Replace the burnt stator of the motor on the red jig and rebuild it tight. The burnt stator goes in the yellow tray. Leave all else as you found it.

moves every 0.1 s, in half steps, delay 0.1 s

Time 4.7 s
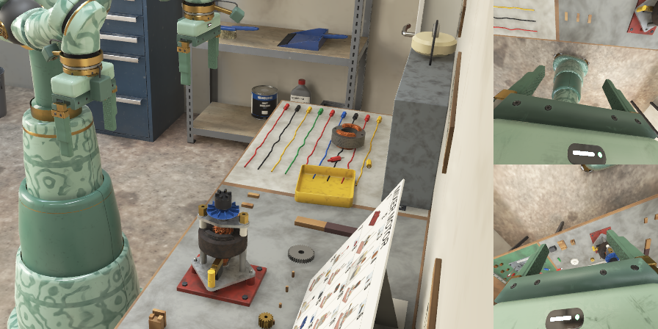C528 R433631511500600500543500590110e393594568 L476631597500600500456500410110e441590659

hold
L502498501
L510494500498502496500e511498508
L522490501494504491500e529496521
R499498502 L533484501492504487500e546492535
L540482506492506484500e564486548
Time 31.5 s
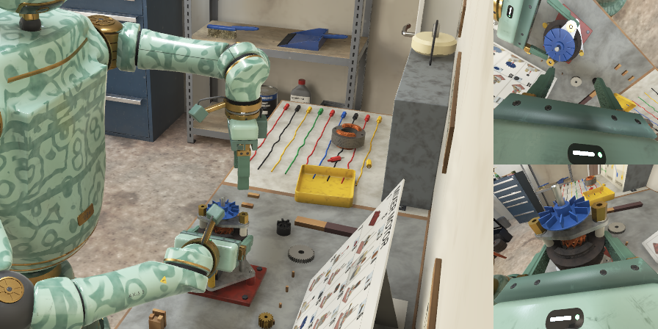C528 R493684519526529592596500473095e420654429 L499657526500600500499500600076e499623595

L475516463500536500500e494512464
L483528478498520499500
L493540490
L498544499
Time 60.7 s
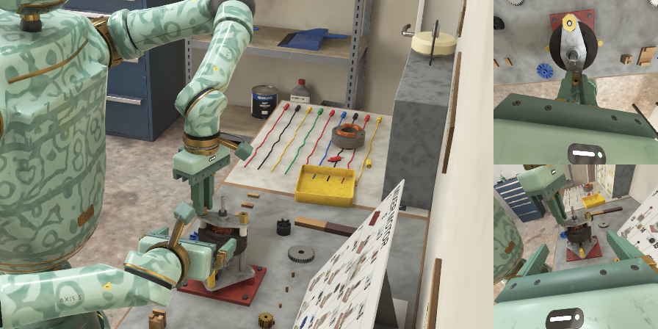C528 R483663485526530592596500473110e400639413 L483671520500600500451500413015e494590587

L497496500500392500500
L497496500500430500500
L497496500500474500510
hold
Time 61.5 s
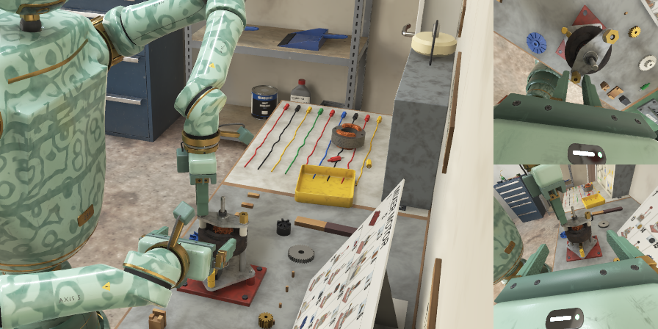C528 R483663485526530592596500473110e400639413 L482670520500600500512500401025e490581583

L497500500500592500500
L500500503500614500500
L502500501500618500500
L500500500500618500500
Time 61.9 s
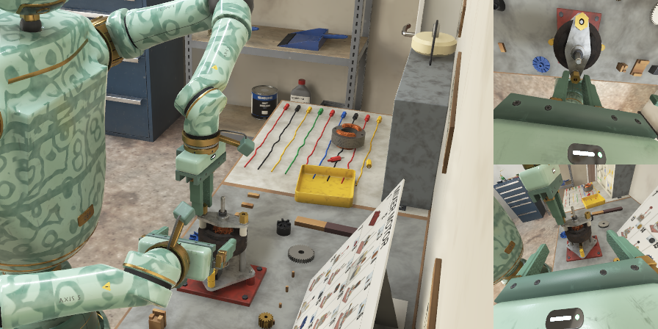C528 R483663485526530592596500473110e400639413 L482670520500600500448500415025e494588586

L500500500500618497500
L499500502500618497500
L499500502501618498500
L500500500500618500500
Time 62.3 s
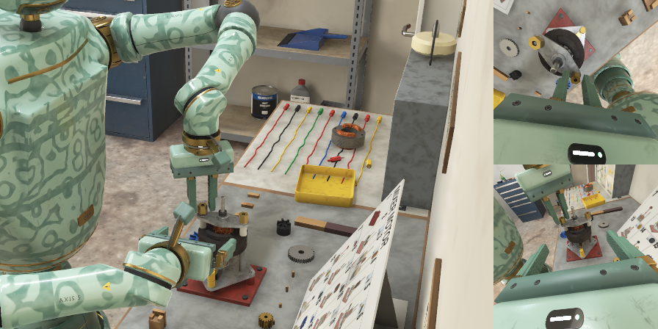C528 R483663485526530592596500473110e400639413 L482670520500600500401500485025e497597589

L500500500500618500500
L499500502501616498500
L499498502500618497500
L498498499498618499500
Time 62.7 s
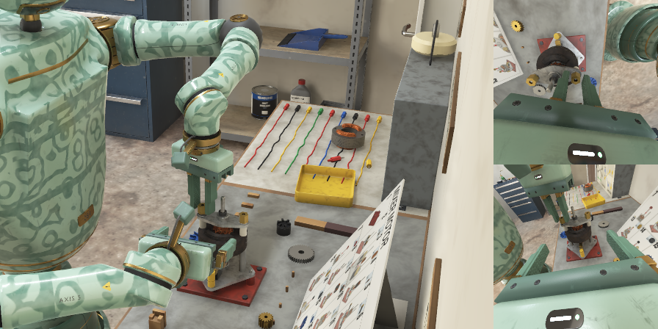C528 R483663485526530592596500473110e400639413 L482670520500600500425500566025e499606590

L498500499500618500500
L499500502501618498500
L499500502501618498500e498548499
L499500502501618498500
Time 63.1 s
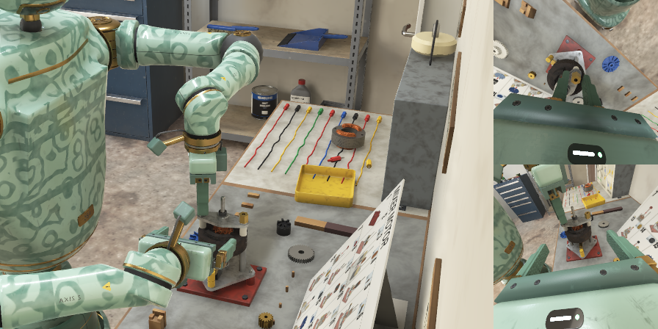C528 R483663485526530592596500473110e400639413 L482670520500600500502500600025e499615591

L500500500498618499500
L500500500498618499500
L499500502501618498500
L497500500501618498500e491544491
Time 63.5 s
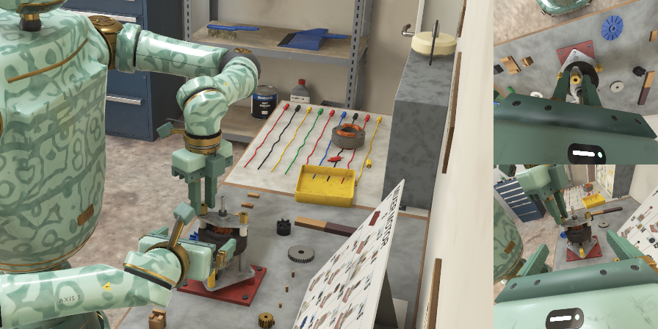C528 R483663485526530592596500473110e400638414 L482670520500600499578501563025e498625591

L498500499500618500500
L500500500500620500500
L499500502500610500500
L499500502500570500500
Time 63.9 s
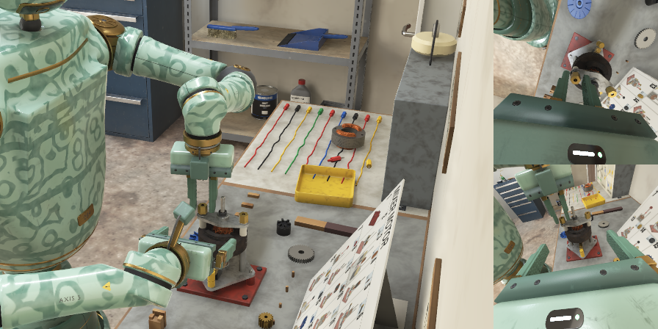C528 R483663485526530592596500473110e400638414 L482670520499600500598501481025e497633589

hold
hold
hold
hold
hold
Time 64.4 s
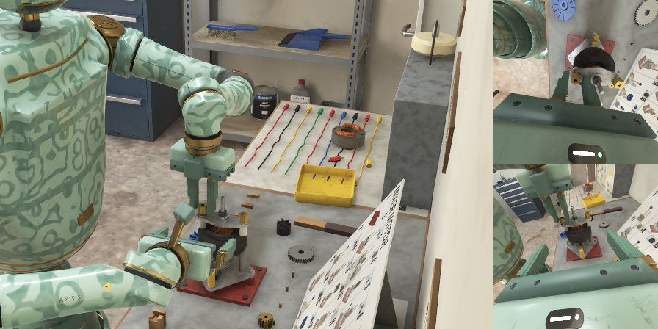C528 R483663485526530592596500473110e400638414 L482671520499600500592501461025e496636588

L497498500
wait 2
L499498502
hold
L499498502500502500475
hold
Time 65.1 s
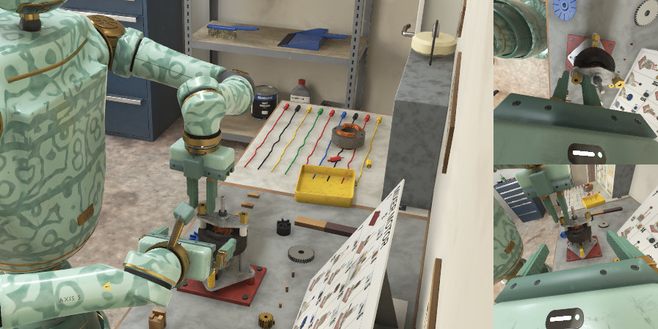C528 R483663485526530592596500473110e400638414 L482670520499600500592501461022e496636588

L497500500500500500500
hold
L497500500500492500500
L497500500500452500500e503492502
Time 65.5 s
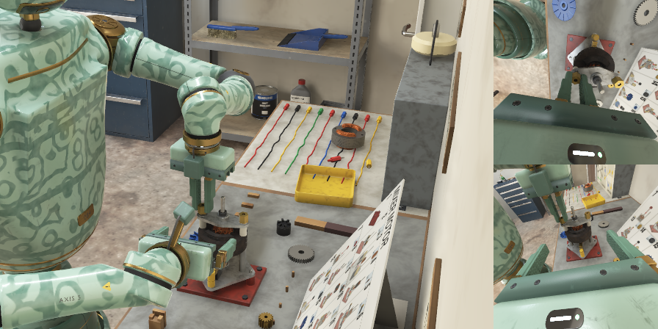C528 R483663485526530592596500473110e400638414 L482670520500600500592500462015e496636588

L497500500500408500500
L497500500500388500500
L497500500499384502500
L497500500499384502500e507462507
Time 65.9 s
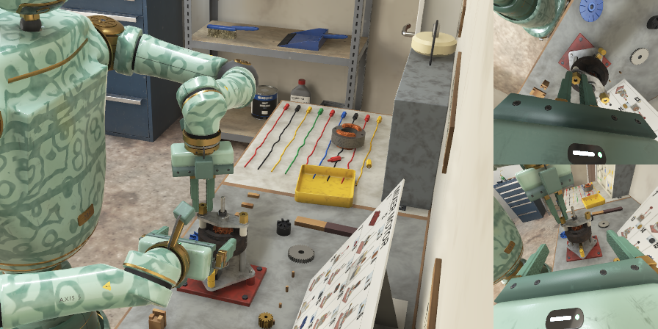C528 R483663485526530592596500473110e400639414 L482670520500600500597500526015e497630589

L497500500500382500500
L497500500500382500500
L497500500499382502500
L499500502499384502500e503464502
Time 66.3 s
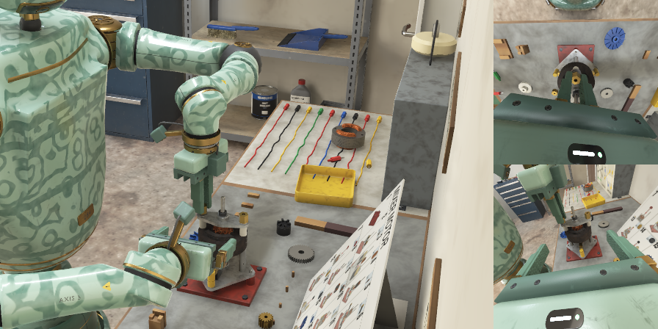C528 R483663485526530592596500473110e400638414 L482670520500600500542500591015e499621591

L499500502499384502500
L499500502499384502500
L499500502499382502500
L499500502499382502500
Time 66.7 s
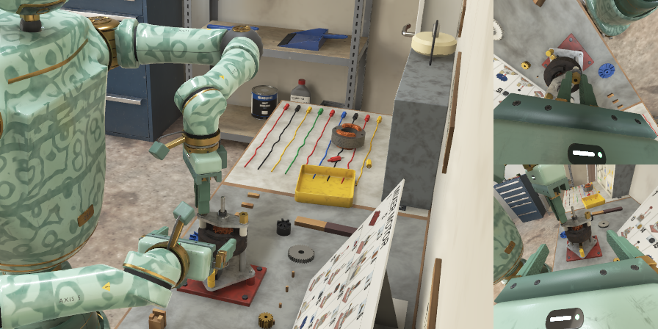C528 R483663485526530592596500473110e400639413 L482670520501600499459501591015e499612591

L499500502499382502500
L499500502499384502500e495466497
L499500502500384503500
L497500500500384503500
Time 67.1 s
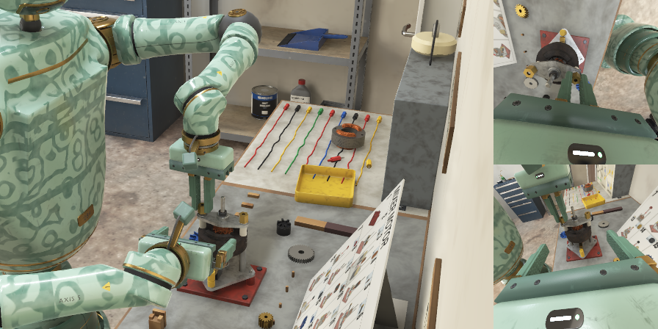C528 R483663485526530592596500473110e400639413 L482670520500600500402501518015e498602590

L496500502500384500500
L496500502500382500500
L496500502499382502500
L496500502500384503500
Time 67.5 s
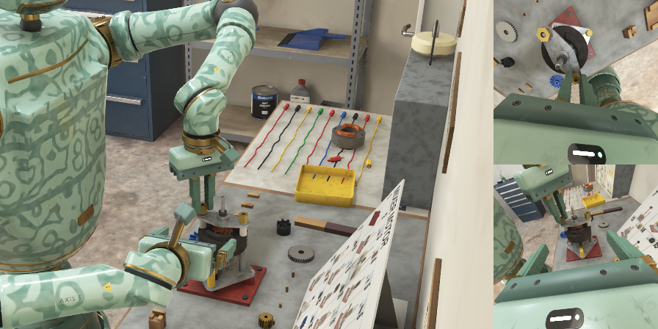C528 R483663485526530592596500473110e400639414 L482670520501600500416501445015e496594588

L496500502500384503500
L494500501499382502500
L494500501499384502500
L494500501500384503500
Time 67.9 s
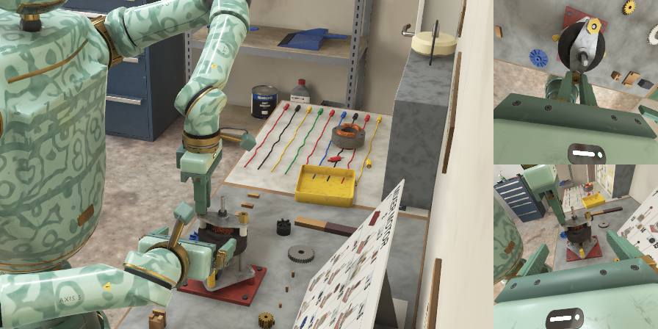C528 R483663485526530592596500473110e400639414 L482670520501600500487500401015e492585585

L496500499500390503500
L496494499500430500500
L496488499
hold
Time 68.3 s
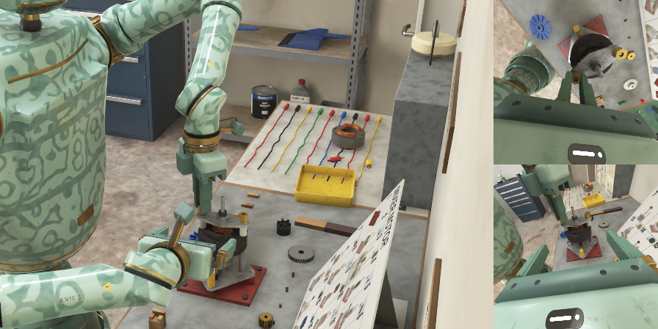C528 R483663485526530592596500473110e400639414 L482670520501600500549500413015e487576582

hold
hold
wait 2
L497484500
L499470502
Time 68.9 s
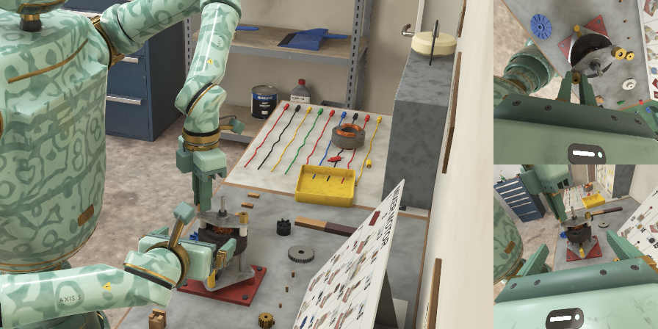C528 R483663485526530592596500473110e400639414 L482669520500600500549500413015e487576582

L507454507
L518448516500506500500
L522462518500532500500
L520480514500562500500
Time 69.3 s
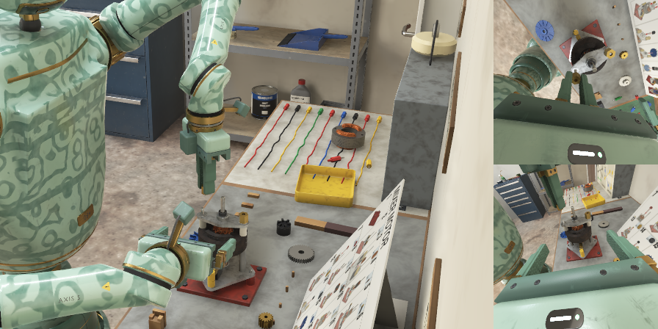C528 R483663485526530592596500473110e400639414 L485659522500600500545500411015e486572586

L518492513500588500500
L521494515500602500500
L529498521501606498500
L534498524501608498500
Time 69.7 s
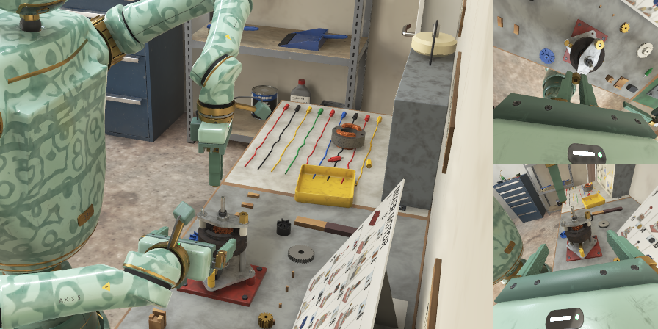C528 R483663485526530592596500473110e400639414 L489657525500600500480500402015e491579594

L536500525500610500500
L538500527500610500500
L539500528500610497500
L538500527500610497500
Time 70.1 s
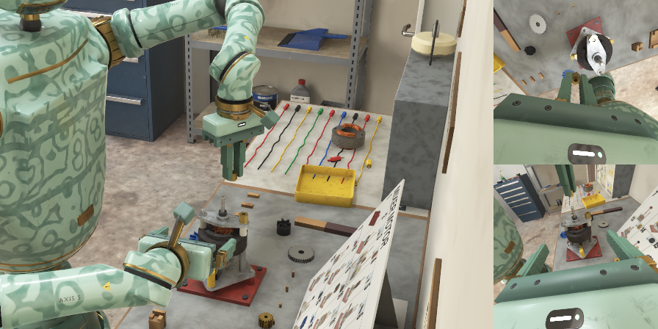C528 R483663485526530592596500473110e400639414 L498657531499600500415499447015e496590602

L536500525501610498500
L536500525501610498500
L536502525501608498500
L534504524501608498500
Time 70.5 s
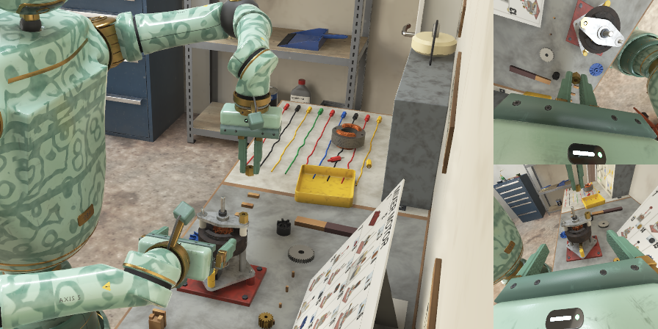C528 R483663485526530592596500473110e400639414 L507658537500600500406500534015e499603609

L531506522501610498500
L529508521498610499500
L528512520498610499500
L526514518501608498500
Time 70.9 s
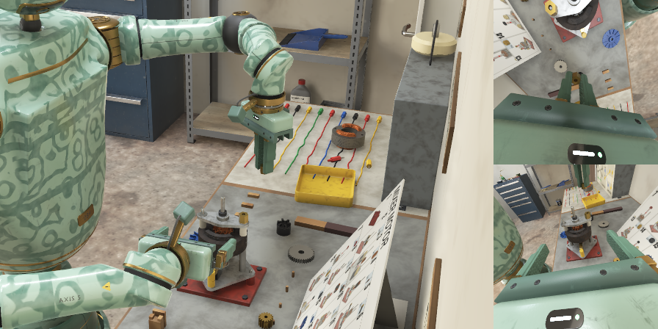C528 R483663485526530592596500473110e400639414 L513660541500600499460500592015e499613612

L523518516501608498500
L521522515500602497500
L525542520500568497500
L528564522500528500500
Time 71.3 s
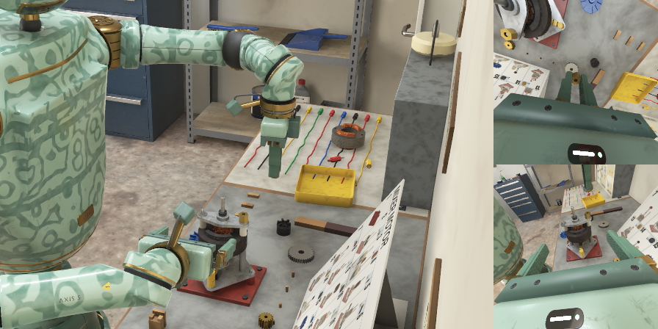C528 R483663485526530592596500473110e400639414 L518664544500600499524500597015e499620613

L523590516
L514610508e482582502
L505620503
L500616500
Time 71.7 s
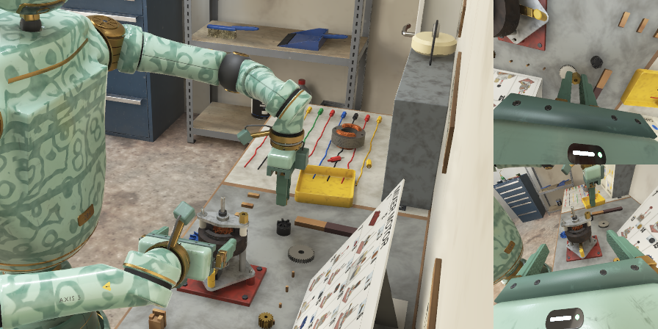C528 R483663485526530592596500473110e400639414 L522684547499600500530500595015e496634614

L500598500500500497500
L498580499
L498554499
L498534499
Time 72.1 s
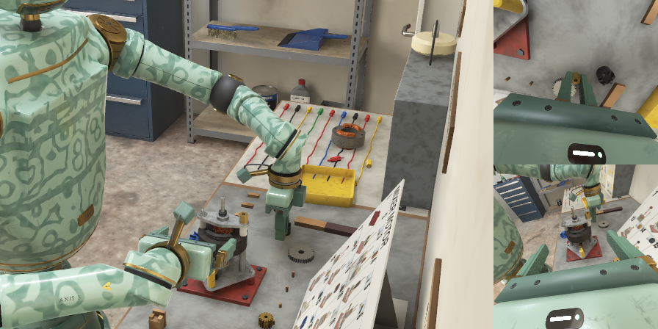C528 R483663485526530592596500473110e400639413 L522704547500600500530500595015e492647613

L500522500
L500518500
L498510499
hold
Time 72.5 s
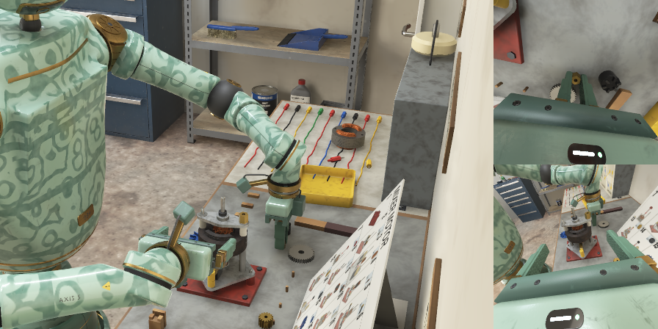C528 R483662485526530592596500473110e400638414 L522709547501600500530500595015e490650612

hold
L498502499
L498500499500500500513
L498498499
hold
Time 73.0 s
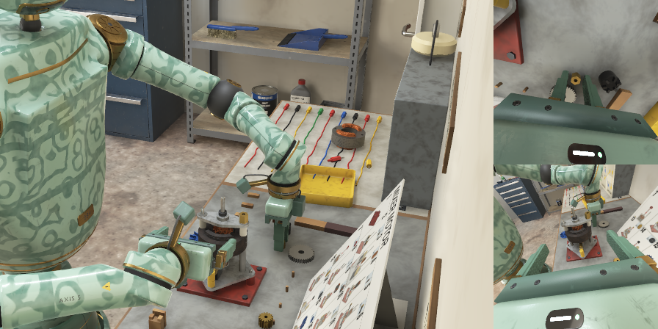C528 R483663485526530592596500473110e400639414 L522709547500600500530500595028e490650612

hold
L497496500
L499488502
L499474502
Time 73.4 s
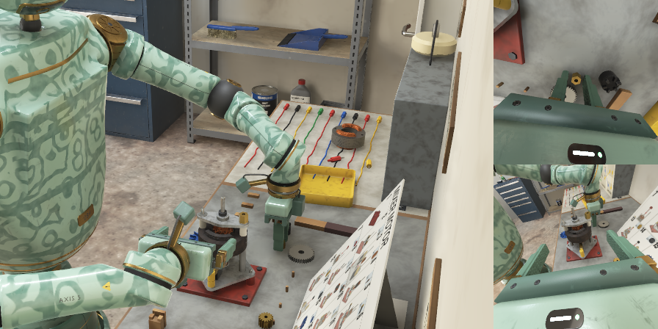C528 R483663485526530592596500473110e400639413 L522708547500600500530500595028e490650612

L500450500
L500426500
L498404499
L493392495
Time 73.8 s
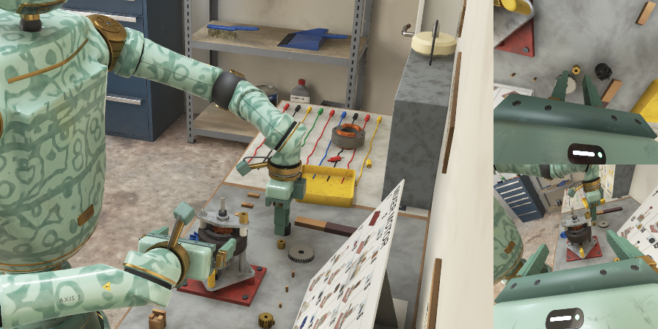C528 R483663485526530592596500473110e400639414 L522693547501600500530500595028e494642614

L486394482499502502500
L477404467499512502500
L467420447502546501500
L456438430502578501500
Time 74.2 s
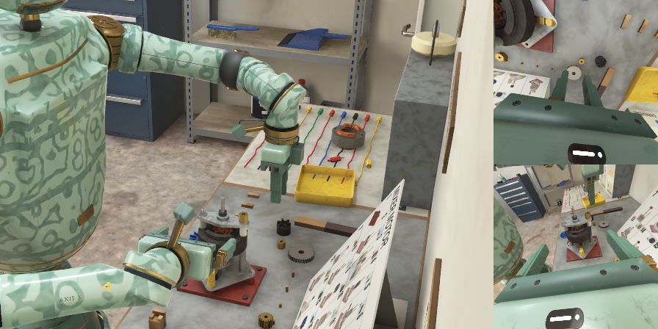C528 R483663485526530592596500473110e400639414 L518673540500600499543500590028e498630609

L449456417500592500500
L445470412500590500500
L449480417500578500500e493506417
L456486430500564500500e489510429
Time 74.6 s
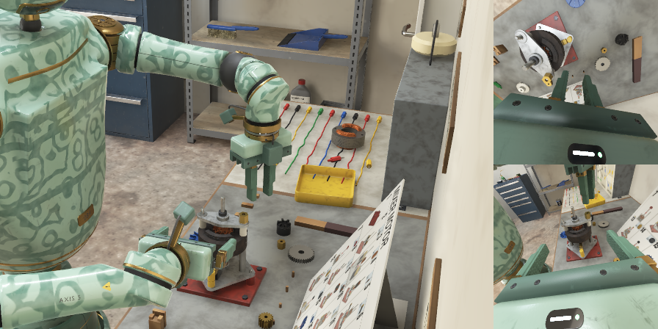C528 R483663485526530592596500473110e400638414 L507665522500600500589500546028e498628592

L469494451500546500500
L480504469498532499500
L487516484498516499500
L493526493
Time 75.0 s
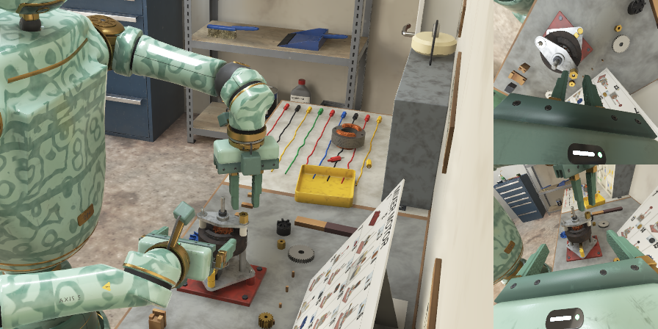C528 R483663485526530592596500473110e400638414 L502666514500600500598500522028e496631584

L497528498
L500524500
L499514502
hold
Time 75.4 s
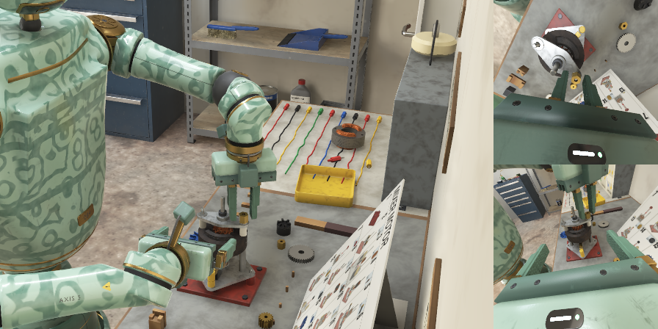C528 R483663485526530592596500473110e400638414 L502671514500600500598500522028e495635584

hold
L500498500
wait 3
L500498500
L501498498500500500472
hold
hold
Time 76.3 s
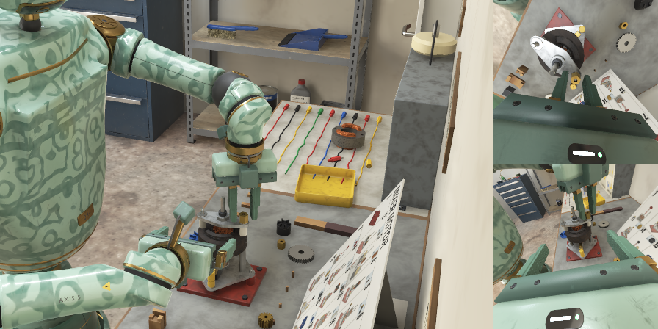C528 R483663485526530592596500473110e400638414 L502671514500600500598500522022e495635584

hold
L500500500500492500500
L500500500500456500500
L500500500500414500500
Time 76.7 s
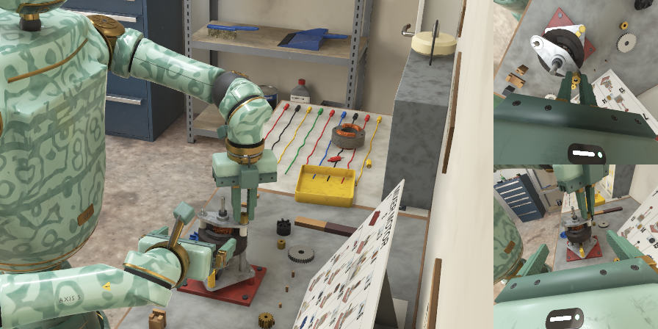C528 R483663485526530592596500473110e400638414 L502671514500600500597500524015e495635584

L500500500500394500500e509472509
L500498500499392502500
L500498500499390502500
L500498500499390502500
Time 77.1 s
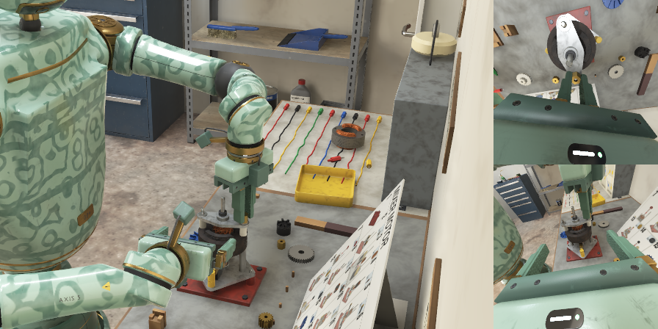C528 R483663485526530592596500473110e400639414 L502671514500600500550500586015e497627585

L500498500499390502500
L500498500499390502500
L500498500499390502500
L500498500499390502500e502472501
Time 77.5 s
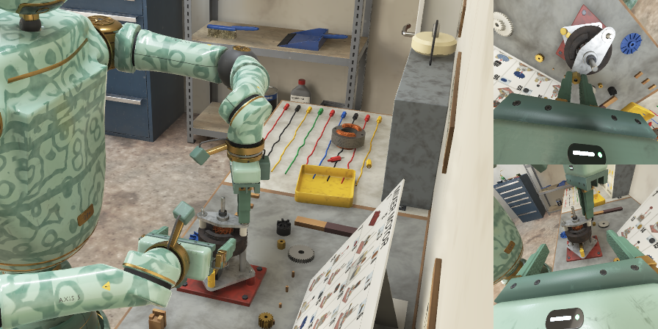C528 R483663485526530592596500473110e400639414 L502671514500600500481500598015e498621586

L498498499499390502500
L498498499500390500500
L498498499500390500500
L498498499499390502500
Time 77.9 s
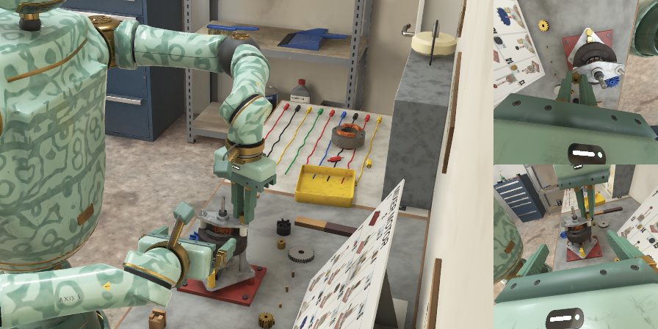C528 R483663485526530592596500473110e400638414 L502671514500600500416500554015e498614586

L498498499499392502500
L498498499499390502500
L498498499499390502500
L498498499499390502500
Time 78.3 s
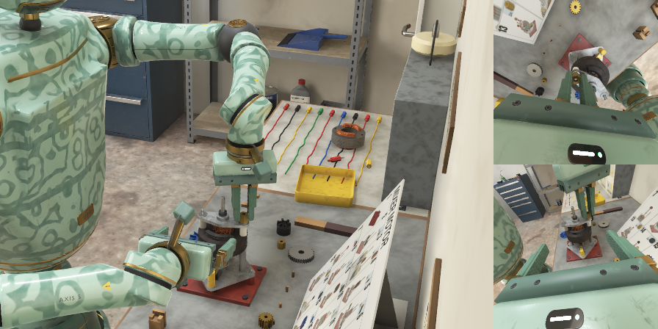C528 R483663485526530592596500473110e400638414 L502671514500600500403500476015e498607586

L498498499499390502500
L498498499499390502500
L498498499499390502500
L498498499499392502500
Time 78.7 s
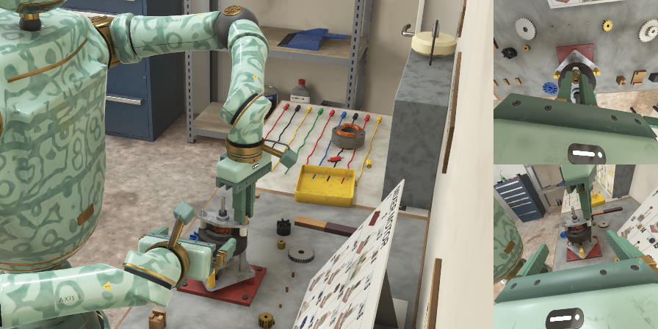C528 R483663485526530592596500473110e400638414 L502671514500600500451500413015e497599584

L498498499499390502500
L498498499499398502500
L498498499499436502500
L498498499499476502510
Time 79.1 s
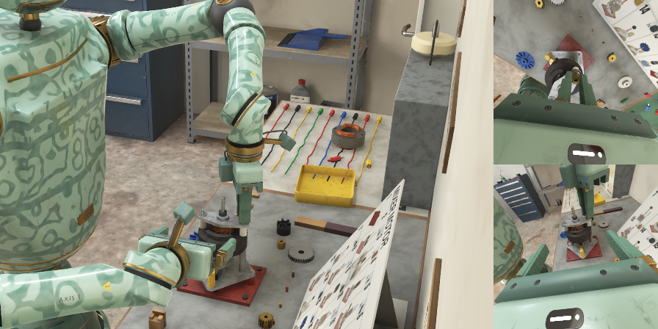C528 R483663485526530592596500473110e400638414 L502671514500600500527500404015e494592582

hold
hold
hold
L500498500500508500500
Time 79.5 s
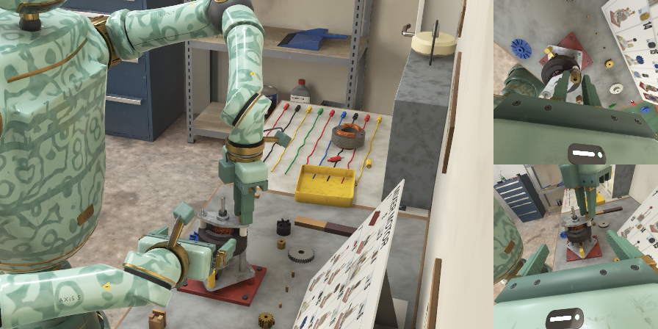C528 R483663485526530592596500473110e400638414 L502671514500600500537500407025e494591582

L500498500500548500500
L499500502500592500500
L499500502498614499500
L499500502500618497500
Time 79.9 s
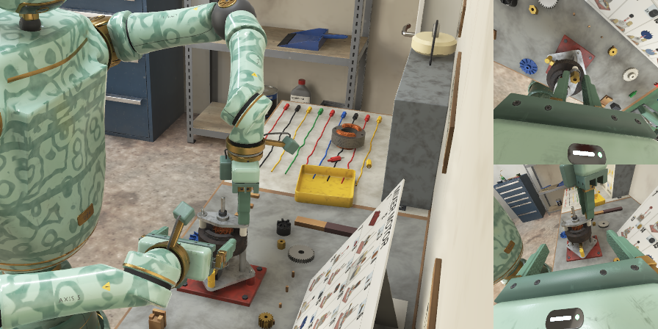C528 R483663485526530592596500473110e400638414 L502671514499600500493500400025e495595583

L500500500501618498500
L500500500501618498500
L500500500500620500500
L499500502500618500500
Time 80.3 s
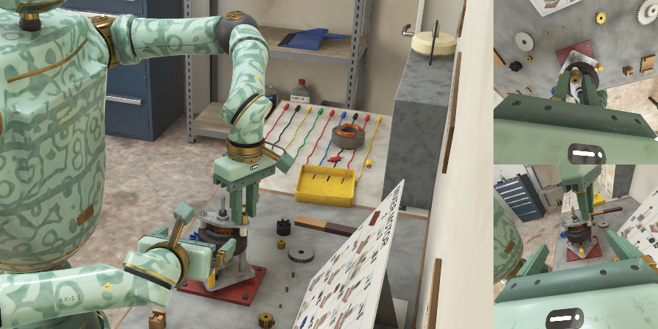C528 R483663485526530592596500473110e400638414 L502671514500600500419500441025e497603585

L499500502500618500500
L499500502500618497500
L499500502500618497500
L499498502501618498500
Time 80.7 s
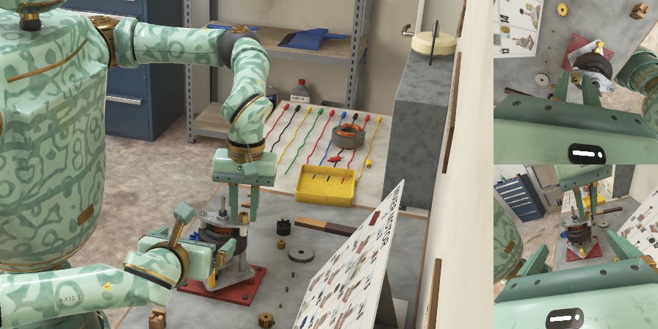C528 R483663485526530592596500473110e400638414 L502671514500600500403500525025e498611586

L500498500500618500500
L498500499500618500500
L499500502501618498500
L499500502500618497500
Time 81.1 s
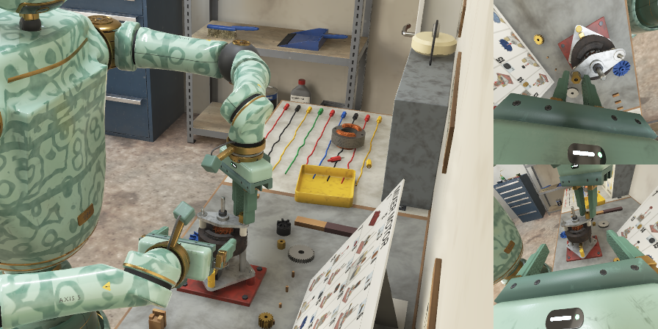C528 R483663485526530592596500473110e400638414 L502671514500600500467500594025e498621586

L500500500498618499500
L500500500500618500500
L498500499501618498500
L497500500501618498500e491540491
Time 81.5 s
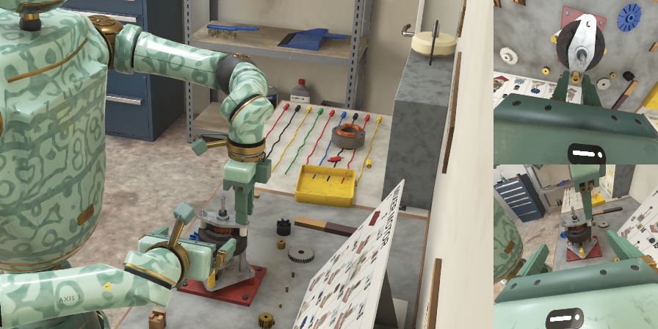C528 R483663485526530592596500473110e400638414 L502671514500600500541500591025e497626585

L499500502500618500500
L499500502500618500500
L500498500498618499500
L498498499498610499500e492522494
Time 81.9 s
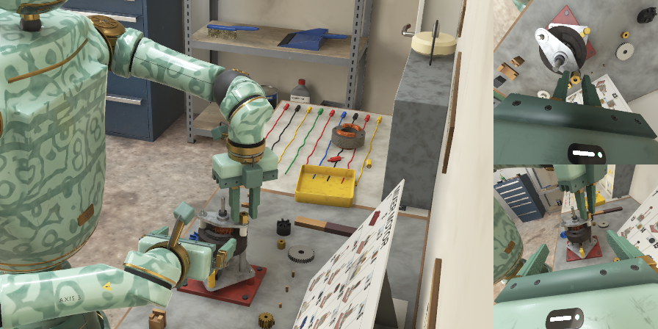C528 R483663485526530592596500473110e400638414 L502671514500600500596500527025e495634584

L499500502500570500500
L499500502
hold
hold
